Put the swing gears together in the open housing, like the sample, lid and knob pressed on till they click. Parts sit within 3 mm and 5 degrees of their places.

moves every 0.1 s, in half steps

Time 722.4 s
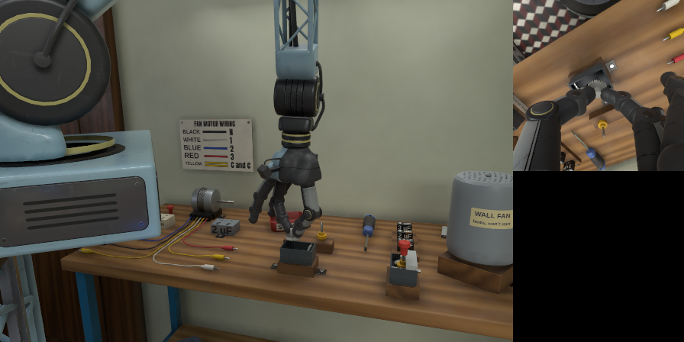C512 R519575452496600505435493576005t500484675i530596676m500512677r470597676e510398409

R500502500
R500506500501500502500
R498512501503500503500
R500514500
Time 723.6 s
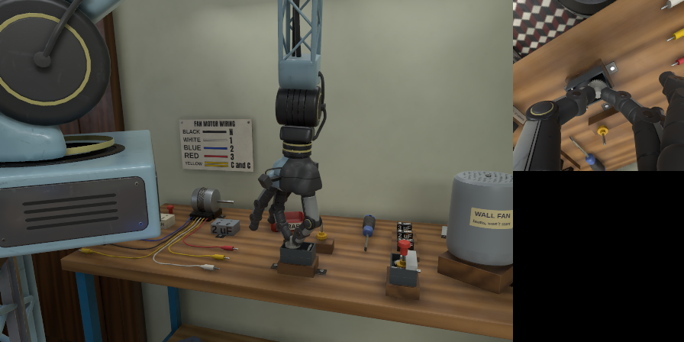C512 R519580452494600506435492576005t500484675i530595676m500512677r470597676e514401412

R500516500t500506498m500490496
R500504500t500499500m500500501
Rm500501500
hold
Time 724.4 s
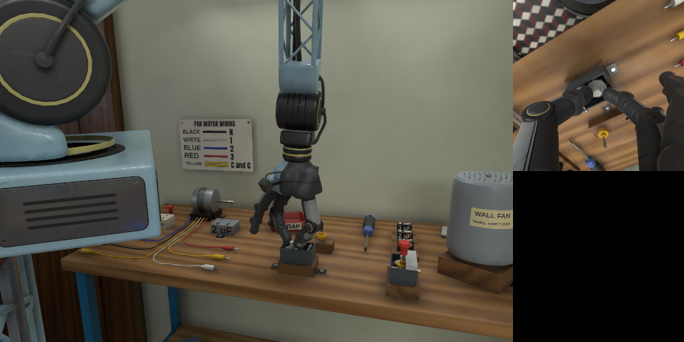C512 R519582452495600506435492576014t500479674i530595676m500517677r470597676e514403413

Rt500498501i500511494m500503501r500510494
Ri500517491m500503501r500516490
Rt500500501i500517490r500516490
Ri500512493m500503501r500511493
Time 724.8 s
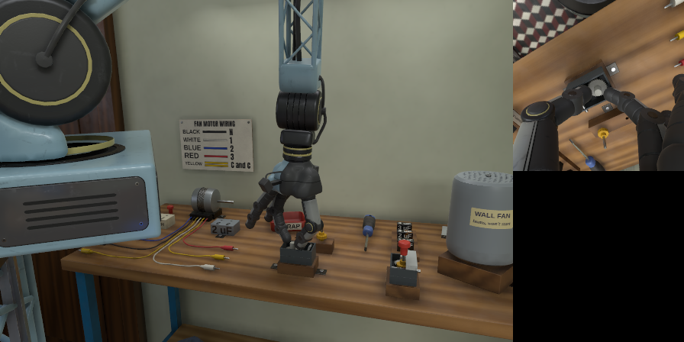C512 R519582452495600506435492576017t500478675i530610668m500518677r470611667e514403413

Ri500506496m500503501
Rm500504501
R500498500
R500480500i500500499m500504501
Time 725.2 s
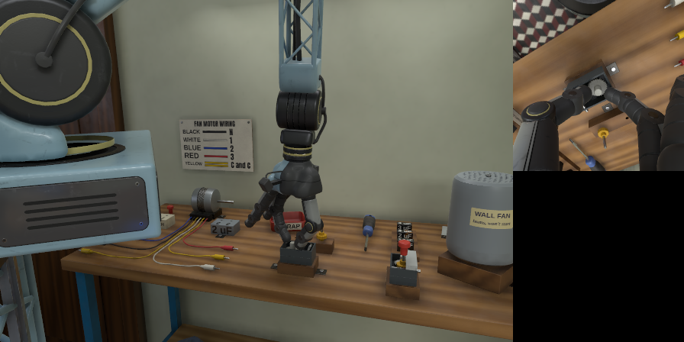C512 R519581452495600506435492576018t500478675i530612667m500520678r470616664e514403413

R503462503i500500499m500504501
R518458522i500507494m500501500r500503498
R536464543i500511492m500499500r500505495
R551478562497500500500i500512491r500506495
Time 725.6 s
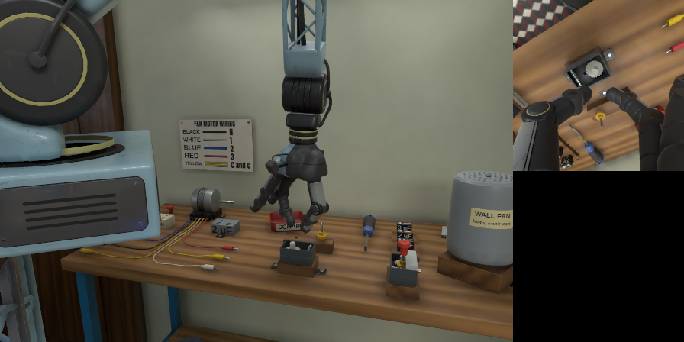C512 R524573458495600506435492576020t500478676i530614666m500521678r470619661e513399407

R560490569t500499500r500505495
R561498574
R559502568i500505496r500502498
R542506551i500504496
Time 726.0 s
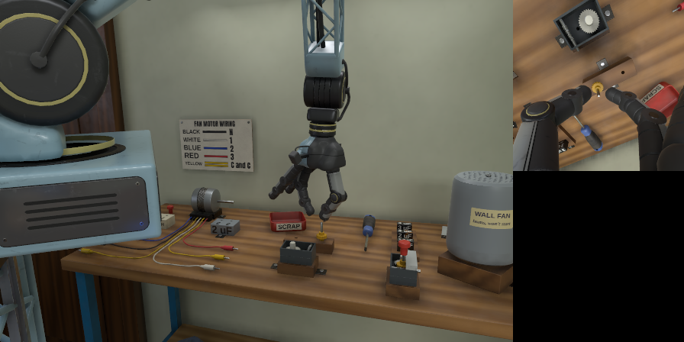C512 R536573473495600505435493576020t500477676i530621660m500521678r470624657e519405410

R527512532500500497500
R512514514i500504496
R504512505i500503497
hold
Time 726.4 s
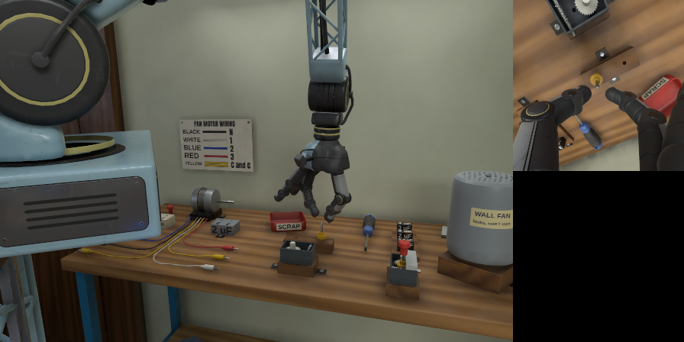C512 R539575476496600505435494576020t500477676i530620661m500521678r470625657e521409414

R499502498
Ri500503497
hold
R500502500t500501500i500505495m500498500
R499512498t500502500m500496499
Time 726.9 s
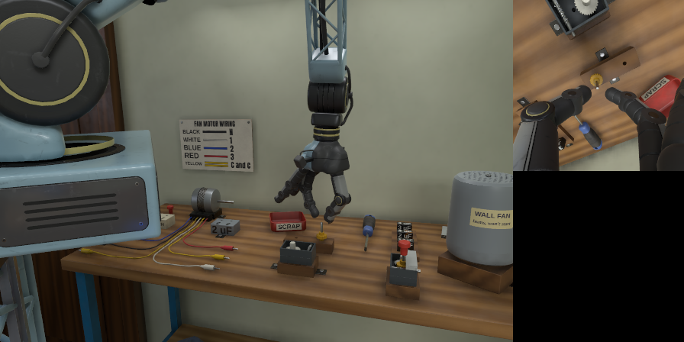C512 R539576476496600505435494576019t500477676i530619662m500520678r470625657e521409414

R499524498t500510497i500503497m500484494r500495504
R500530497t500502500i500506495m500499500r500500501
R502528499t500505499i500504496m500493498r500498502
R500516500t500498502i500506495m500505503r500502498
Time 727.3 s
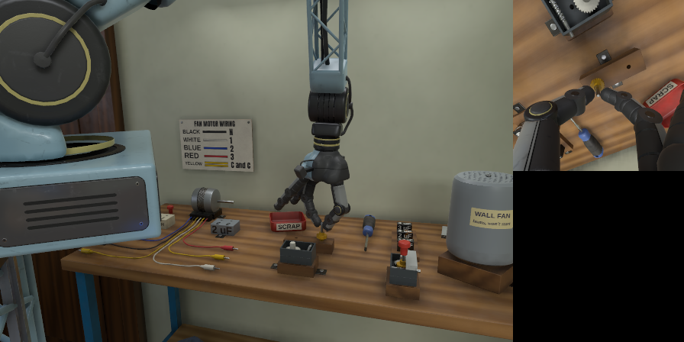C512 R539581476496600505435494576006t500483675i530622660m500512676r470623658e523412417

R500508500t500502501m500499502
Rt500503501m500499502
Rt500504500m500496500
Rt500505500m500495500
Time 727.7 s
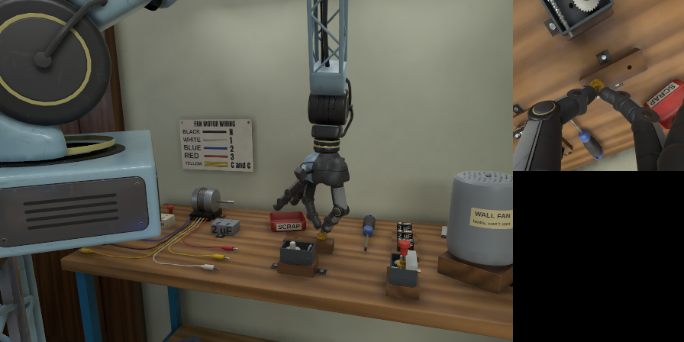C512 R539582476496600505435494576004t500485676i530625657m500512678r470624657e523413417

Rt500502500m500497499
R500496500t500511495i500497502m500481491r500498502
R499478498t500521489i500494505m500467480r500495504
R497458497t500526485i500493506m500461474r500492506
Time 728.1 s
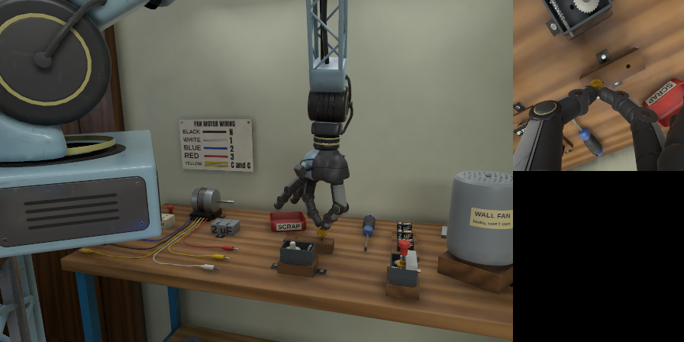C512 R539579476496600505435494576000t500487675i530621660m500509677r470621659e522412416

R491446486t500525486i500492506m500462476r500492506
R483444470t500525487i500492506m500461476r500492506
R470448445i500492506r500492505
R455454423i500492505r500492505
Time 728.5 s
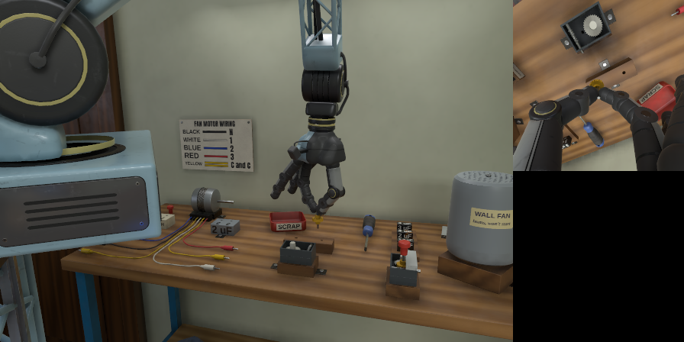C512 R534568467496600505435494576000t500487675i530611668m500509677r470611666e516402408

R446472410i500492505r500492505
R449494410i500492505
R463522434i500492504r500494504
R481538464i500494503r500494503
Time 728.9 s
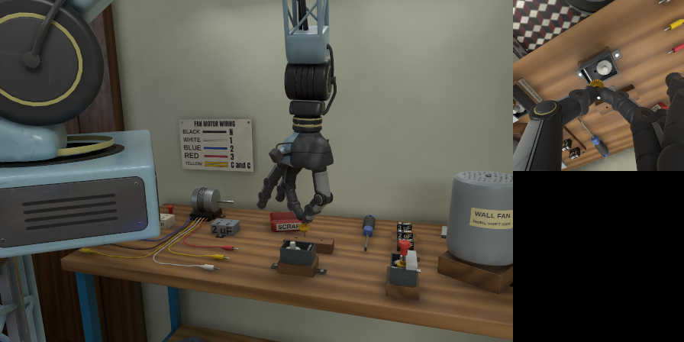C512 R525568451496600505435494576000t500487675i530601674m500509677r470603671e510394401

R491536486i500496502r500494503
R497522497i500495502r500494503
R499510498
Rr500496502
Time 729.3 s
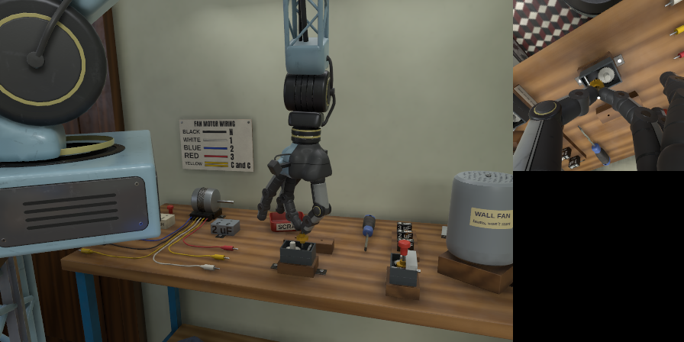C512 R524573450496600505435494576000t500487675i530595676m500509677r470597674e513397404

hold
hold
R500504500504500502500
R499512498505500503500
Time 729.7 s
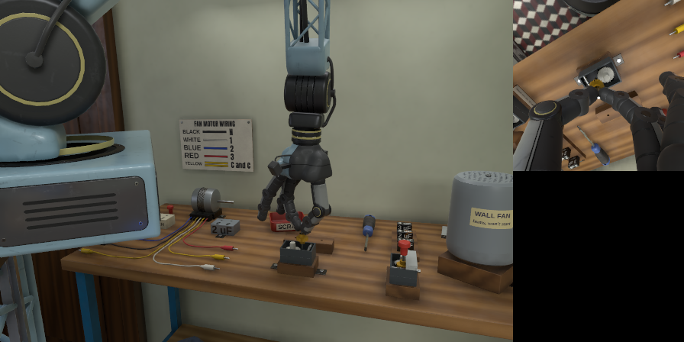C512 R524573451496600506435493576000t500487675i530595676m500509677r470595675e513398404

R500514497505500503500
R499512498
R498512501
R500510500
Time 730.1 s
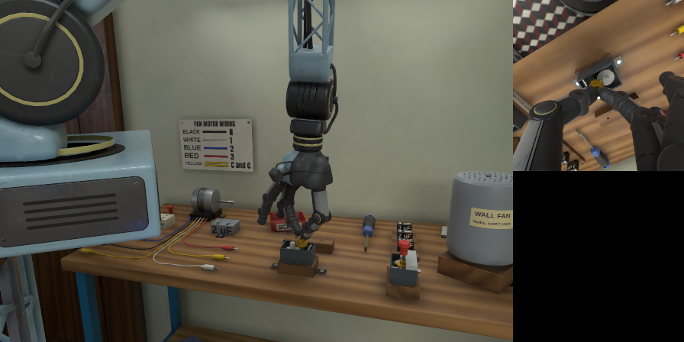C512 R524576450494599508435490575000t500487675i530595676m500509677r470595675e516400403

R502506499
hold
hold
hold
R500506500
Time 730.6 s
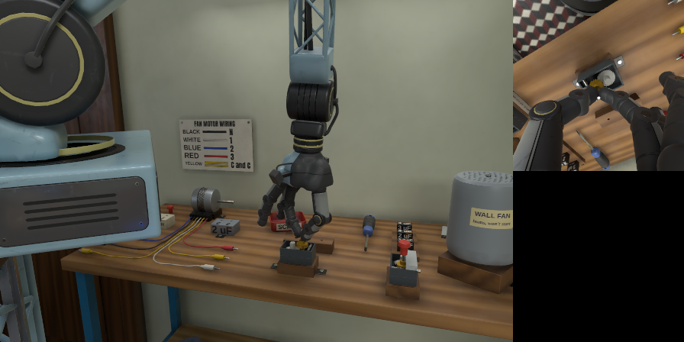C512 R524577450494599508435490575000t500487675i530595676m500509677r470595675e517401404

R500512500t500519491m500469483r500499501
R500512500t500507497m500489495r500500501
Rt500499500m500499500r500500499
Rm500501500r500500499
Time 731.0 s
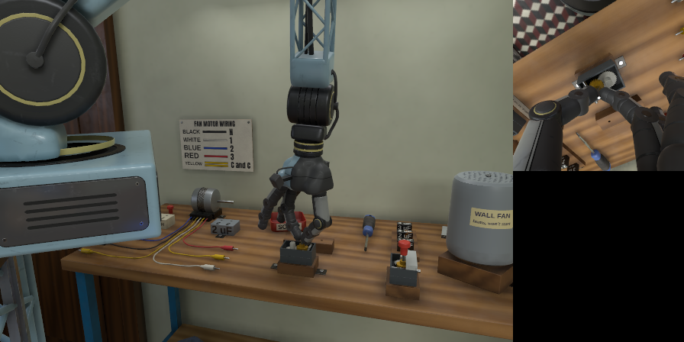C512 R524579450494599508435490575001t500486675i530595676m500511678r470595676e518402405

Rt500499500
Rm500500499r500501500
Rt500497499i500502499m500502499r500502499
Rt500494500i500511494m500506500r500510495
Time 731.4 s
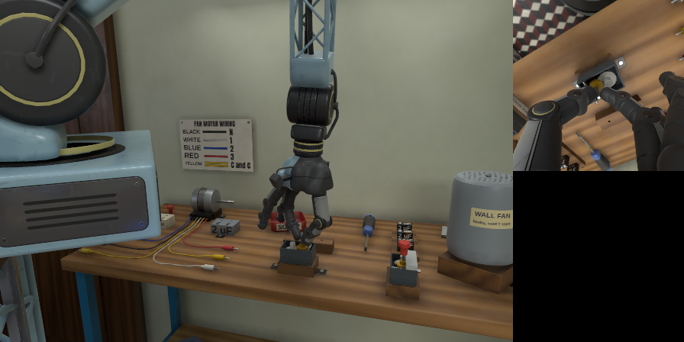C512 R524579450494599508435490575005t500485675i530595676m500513677r470596675e518402405

Rt500492500i500517491m500508500r500518490
Rt500496501i500517490m500505501r500517491
Rt500499501i500515490r500516489
Ri500513490r500512491
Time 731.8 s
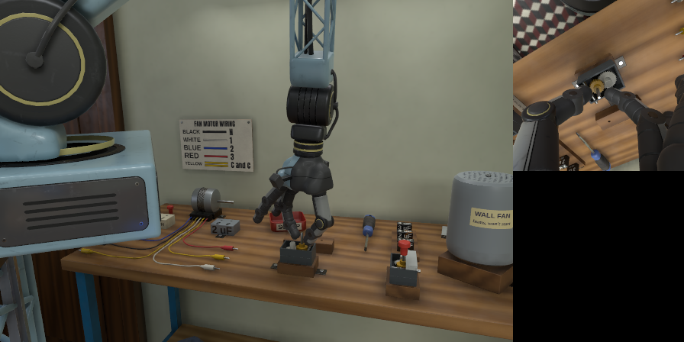C512 R524579450494599508435490575017t500479675i530612667m500519678r470613666e518402405

Ri500510492m500499500r500509493
hold
hold
R500476500t500496500m500503500
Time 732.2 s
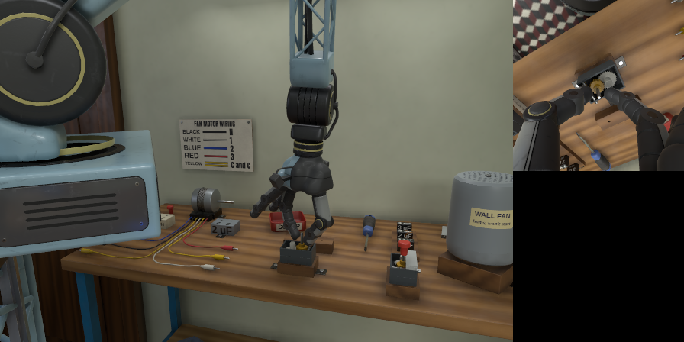C512 R524579450494599508435490575016t500479676i530624658m500519678r470624657e518402405

R503456503t500493500i500501499m500507500
R519452507499496498500t500493500m500507500
R544464518499494498500t500495500m500505500e500490474
R571480532499492498500e522512482
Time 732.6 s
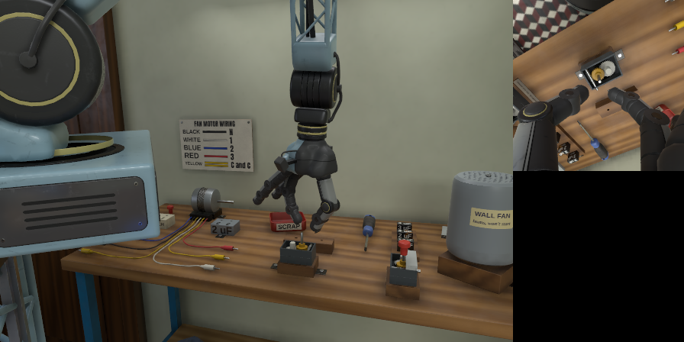C512 R526571451495600507434491574028t500473676i530624657m500525678r470624657e515397399

R590494540499492498500e538528489
R600500542499490498500e546538496
R601502543500490497500e544540500
R600500545500490497500
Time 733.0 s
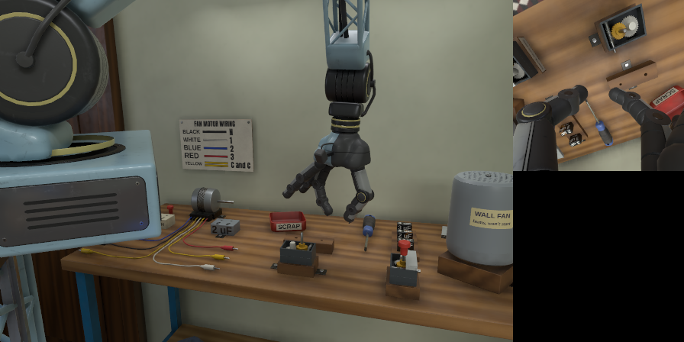C512 R548569461495600506428492569031t500472676i530624657m500526678r470624657e524405397

R598500543500490497500
R600502545501488494500
R600502545501488494500
R600500545499490496500
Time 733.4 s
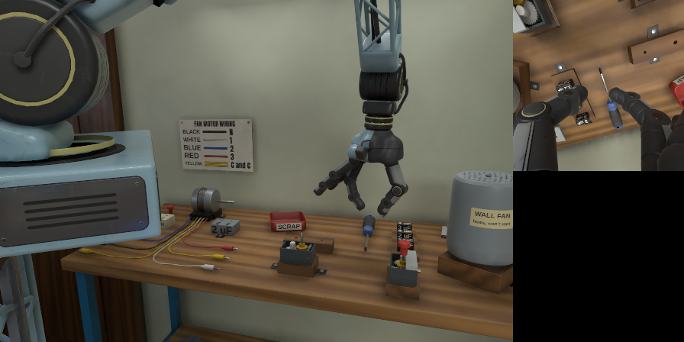C512 R569569470497600505422494563031t500472676i530624657m500526678r470624657e533415399

R600502542499490496500
R598506543501490494500
R597510544501488494500
R597518544501488494500
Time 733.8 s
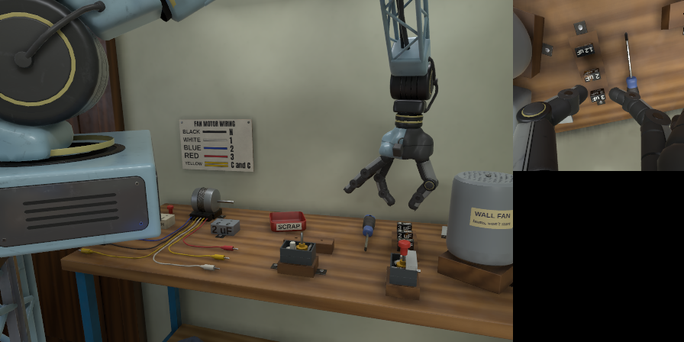C512 R588570478498600505418496558031t500472676i530624657m500526678r470624657e541428402

R598526543502490496500
R595532543502492496500
R593536540501490494500
R590540540501490494500
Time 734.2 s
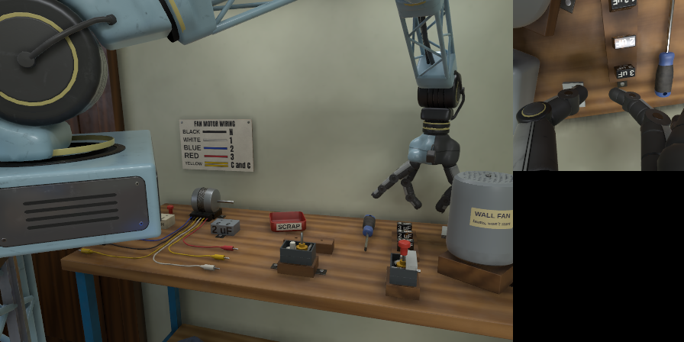C512 R611576488500600504413498550031t500472676i530624657m500526678r470624657e549447409

R584542539501492494500
R567540530501494494500
R543534521502494496500
R522524511
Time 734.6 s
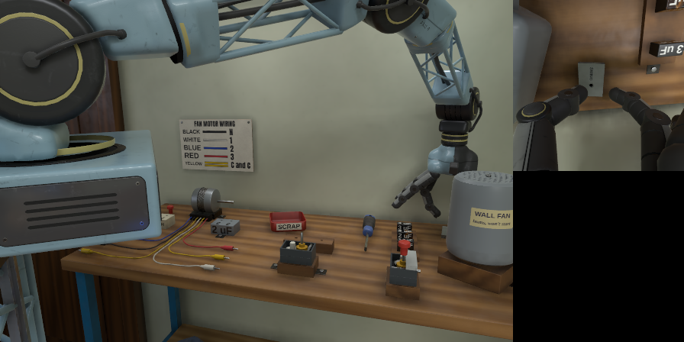C512 R624584494501600504411499546031t500472676i530624657m500526678r470624657e552465416

R508516504
hold
R497502500499500498500
hold
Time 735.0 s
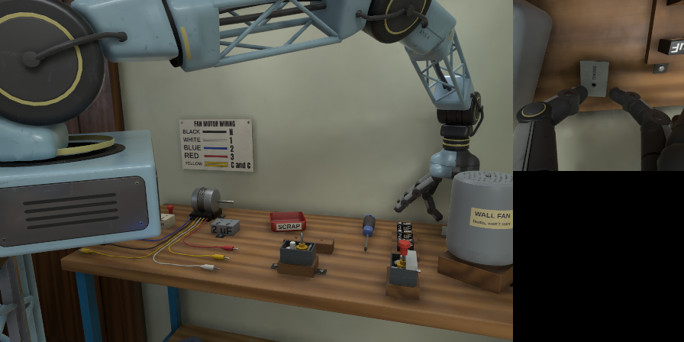C512 R626586495502600505411500545031t500472676i530624657m500526678r470624657e552468417

hold
R506514501
R511530501
R508538501
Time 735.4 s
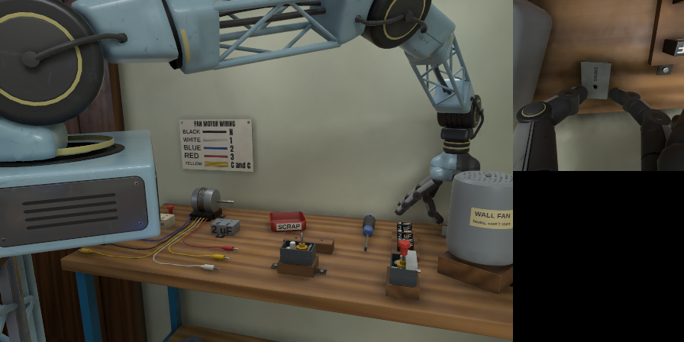C512 R627588495502600504411500545031t500472676i530624657m500526678r470624657e552471418

R503530500
R499514498
R499506498
hold
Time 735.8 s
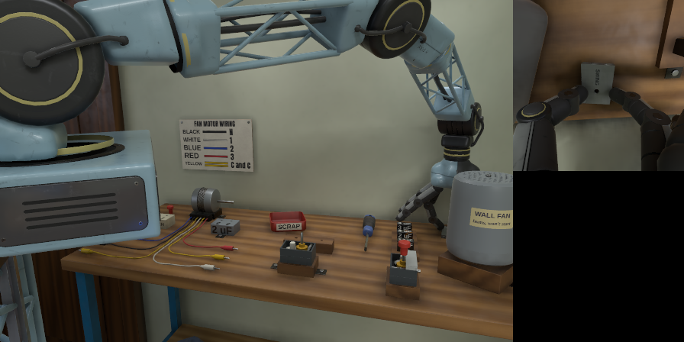C512 R628593495503600504411500545031t500472676i530624657m500526678r470624657e553473419

Rt500501500m500498500
Rt500504500m500495500
hold
Rm500494500
Rt500505500m500493499
Rm500493499
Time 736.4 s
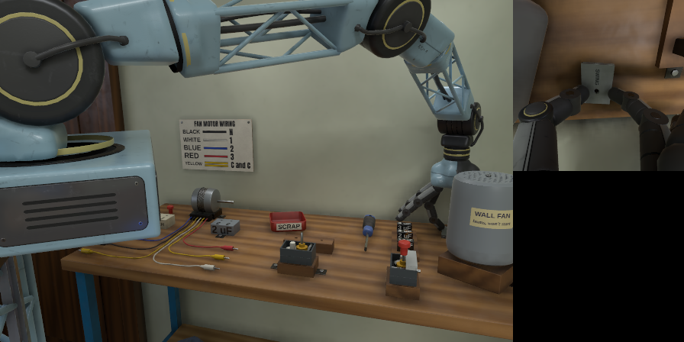C512 R628593495503600504411501545027t500474676i530624657m500525679r470624657e553473419

Rt500505500m500492499
Rt500505500
Rt500504499i500499501m500491497r500499501
Rt500508497i500494505m500485494r500493505
Rt500512495i500493506m500480492r500493506
Ri500492506r500492506
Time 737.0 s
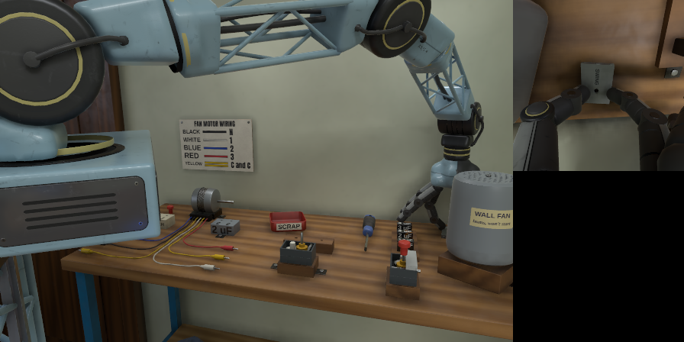C512 R628593495503600504411500545024t500475676i530620661m500522678r470619662e553473419

Ri500492506r500492506
Ri500492506r500492506
Ri500492505r500492505
R500504497i500492505r500492505
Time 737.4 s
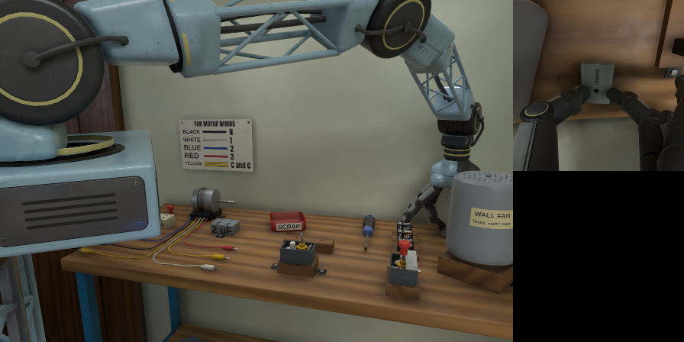C512 R628593495502600505411500545024t500475676i530611668m500522678r470610668e553473418

R499488498i500492505r500492505
R495468497500502500500i500492505r500492505
R480452491500508500500i500492504r500492504
R462448482500516500500i500492504r500495502
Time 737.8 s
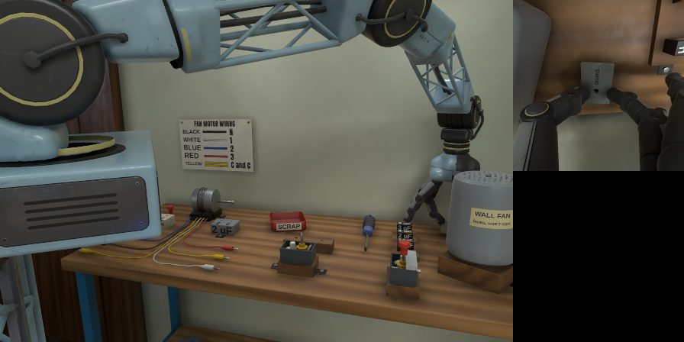C512 R627589495502600505411500546024t500475676i530602673m500522678r470601674e552467417

R440448475500524500500i500494503r500496501
R425444469500530500500r500497501
R414442462500534500500
R410444460500534503500
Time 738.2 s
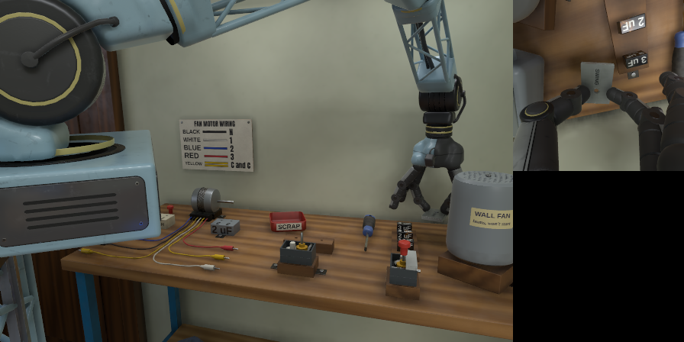C512 R611576488505600504423501564024t500475676i530595676m500522678r470595676e546443411

R407452460500534503500
R404460460498536501500
R400468458498540501500
R397478458498542504500
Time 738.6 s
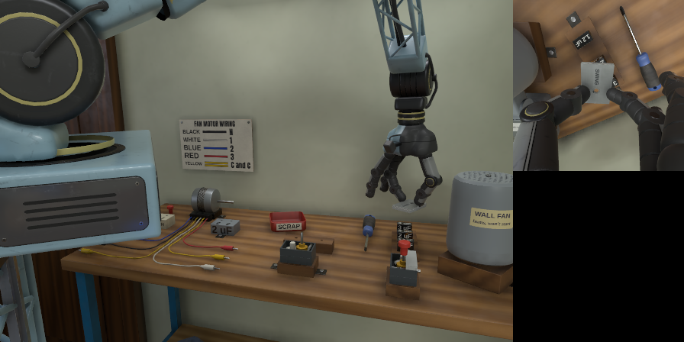C512 R591567480506600504443500582024t500475676i530595676m500522678r470595676e534421409

R396488456498542504500
R396494456498542501500
R396498456498542501500
R396498456498542501500
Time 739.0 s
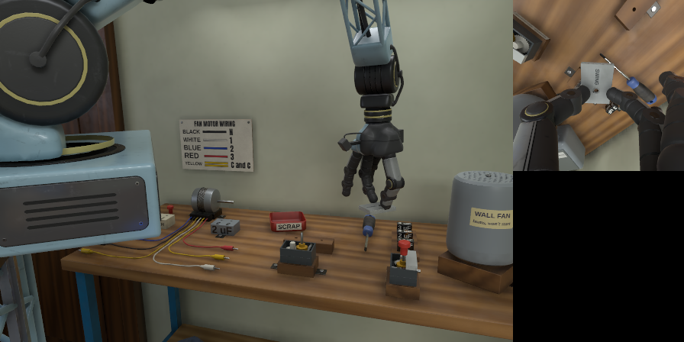C512 R569566470506600502472500596024t500475676i530595676m500522678r470595676e521407411

R399500457498542501500
R397498458498540501500
R396498456498540501500
R396498456498540501500
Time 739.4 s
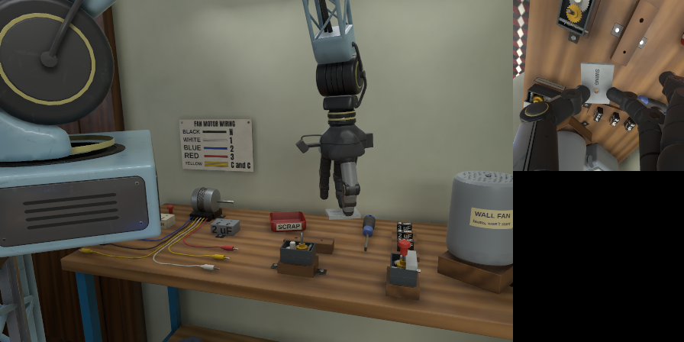C512 R550566462506600501498500600024t500475676i530595676m500522678r470595676e507397415

R397500458498538501500
R401502460498538501500
R423508467498530501500
R450516477498520501500
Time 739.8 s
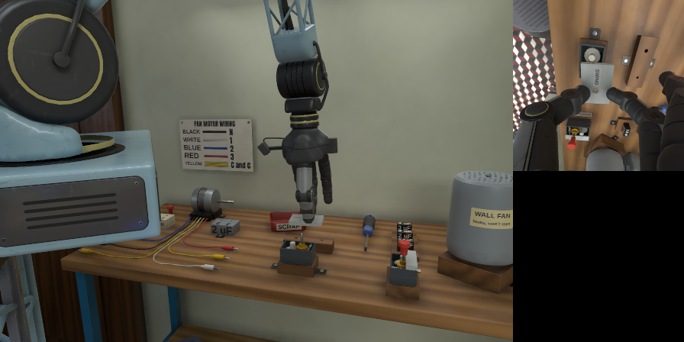C512 R528566454506600499527499596024t500475676i530595676m500522678r470595676e494391418

R475520489
R492518496
hold
hold
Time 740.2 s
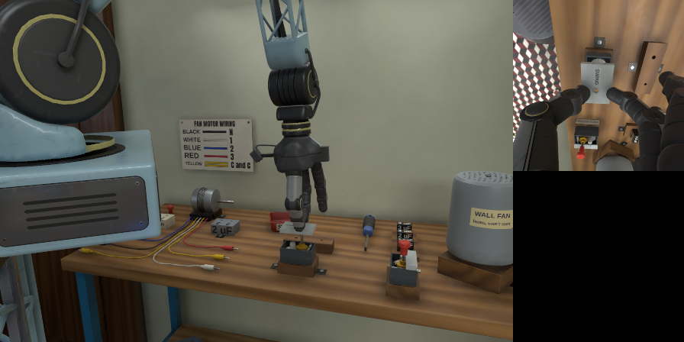C512 R524570451505600498532500595024t500475676i530595676m500522678r470595676e494393421

R500500500
hold
hold
R498504501503502500500
R498510501
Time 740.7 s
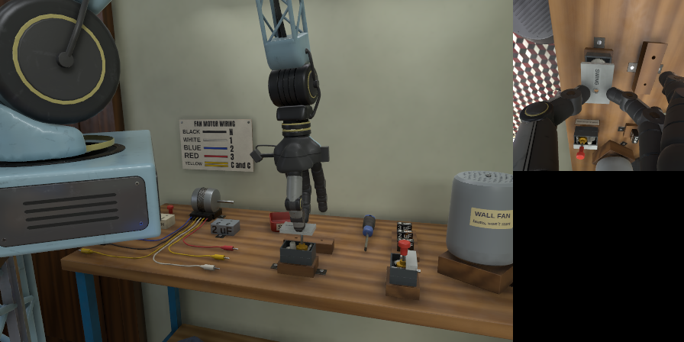C512 R524570452505600499532500595024t500475676i530595676m500522678r470595676e494393421

R500514500503502500500
R500512500
R500512500
R500510500
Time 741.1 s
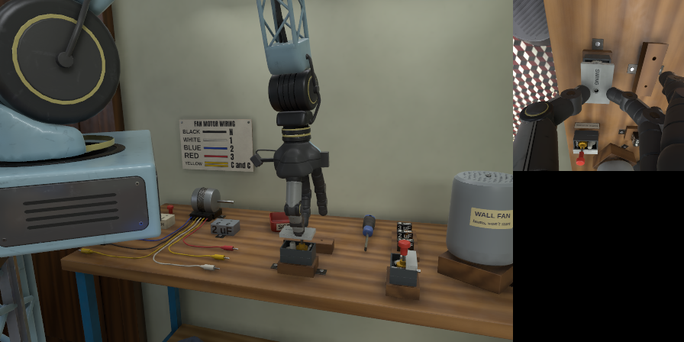C512 R524573452505600500533499594024t500475676i530595676m500522678r470595676e496395423

R500506500
R500502500
hold
hold
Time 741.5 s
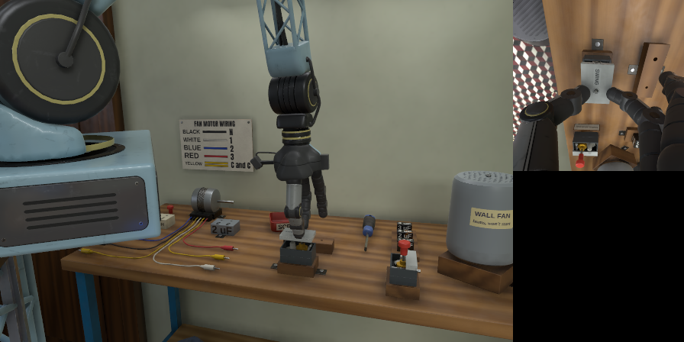C512 R524574452505600500533499594024t500475676i530595676m500522678r470595676e496395424

R500512500
R500522500
R500526500
R500524500
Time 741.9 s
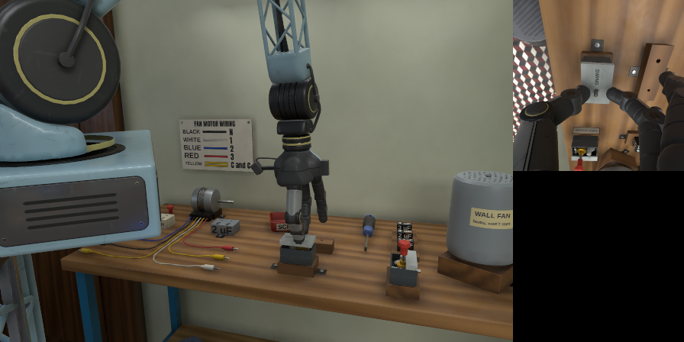C512 R524578452505600500533499594024t500475676i530595676m500522678r470595676e498398426

R500520497
R499520498
R502528499
R500534500
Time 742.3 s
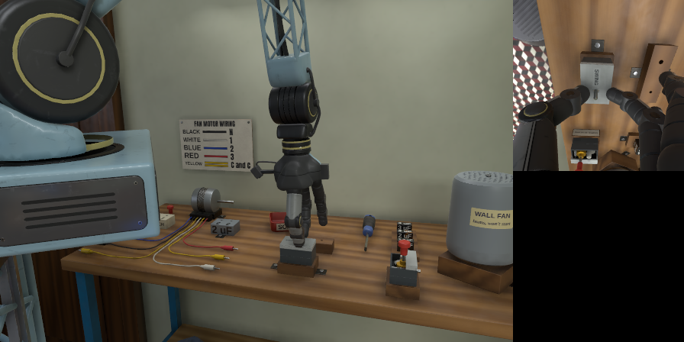C512 R524579452505600500533499594024t500475675i530595676m500522678r470595676e499399428

R500534500
hold
R500524500
R499514498
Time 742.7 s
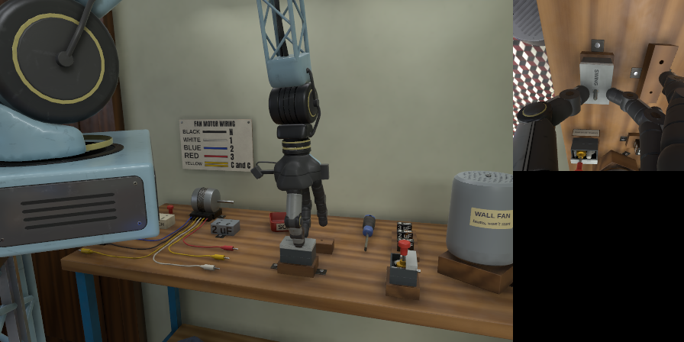C512 R524579452505600499533499594024t500474675i530595676m500522677r470595676e498400428

R499504498
R499496498
R499494498
hold
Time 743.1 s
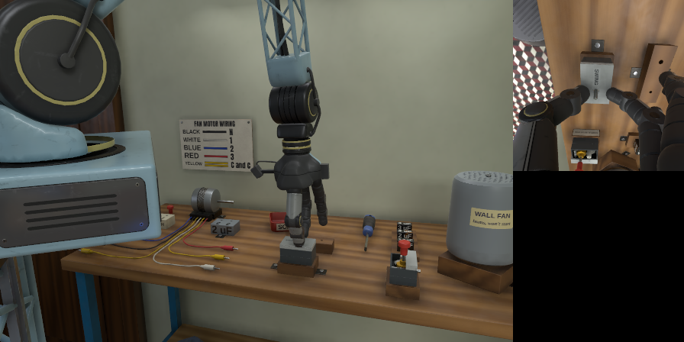C512 R524579452505600500533499594024t500475676i530595676m500522678r470595676e498399427

hold
Rt500512496
Rt500508497i500508496m500488495r500507497
Rt500499499i500517491m500499498r500517491
Rt500493500i500522486m500507500r500522487
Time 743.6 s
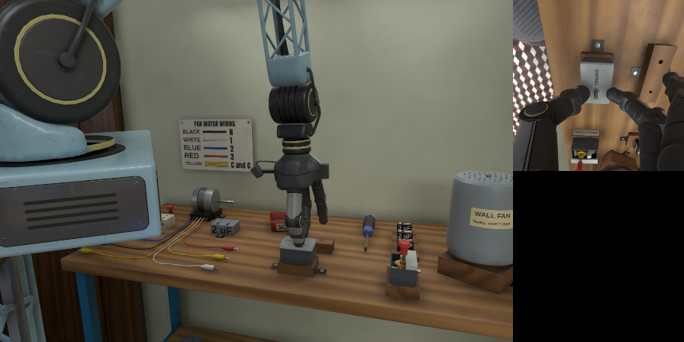C512 R524579452505600500533499594024t500475676i530603673m500522678r470602673e498399427

Rt500492500i500520486m500509500
Ri500514489r500514489
Rt500497500i500509493m500504500r500509492
Rm500501500
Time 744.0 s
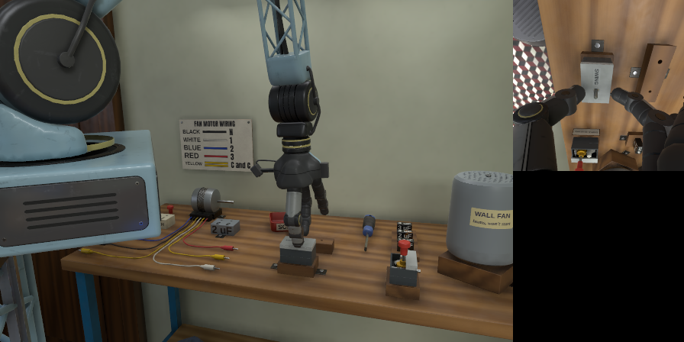C512 R523578452505600500533499594039t500468676i530623658m500530678r470622659e498399427

hold
hold
R500478500t500501500i500499501m500497500r500500501
R497456503500498500500t500505499i500497502m500492498r500497503
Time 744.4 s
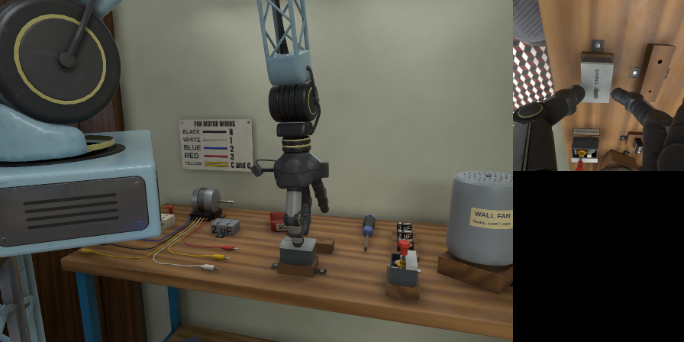C512 R524577452505600500533499594039t500468676i530625657m500530678r470625657e497397426

R484450516500494500500t500502500i500499500m500497500r500500501
R468462534500488500500t500499500i500501499m500502500
R450480559500482500500t500498501m500504501r500501499
R436492574501476502500
